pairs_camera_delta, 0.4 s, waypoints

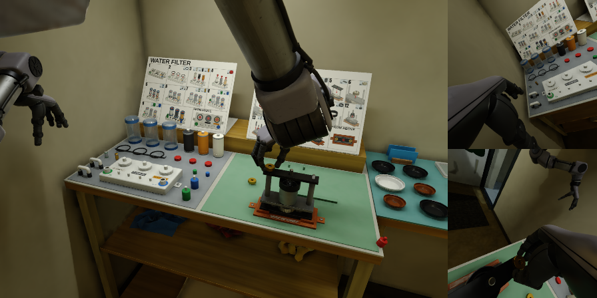R 132 44 803, -1 88 48, -98 10 -19, 25, tips 15 28 124, 22 69 125, 5 67 125, -11 41 65, -27 38 60. L -482 -48 795, -1 88 47, -3 47 -88, 96, tips 15 12 123, 26 -105 124, 5 -106 125, -16 -106 122, -40 -102 103. Base. Camera 569, 1 -88 -47

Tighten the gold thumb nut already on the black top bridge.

R: position x=+0 y=-1 z=-1 rotation rx=-0.8 ry=+14.1 rz=+7.3 grip=-19 thumb thumb_x=+0 thumb_y=+6 thumb_z=-2 index index_x=+0 index_y=-3 index_z=+0 middle middle_x=+0 middle_y=-2 middle_z=-1 ring ring_x=+0 ring_y=+0 ring_z=-3 little little_x=+0 little_y=+0 little_z=-3 | L: position x=+0 y=+1 z=+0 rotation rx=-0.1 ry=+0.1 rz=-0.1 | base forward=+0 left=+0 turn_left=+0.0
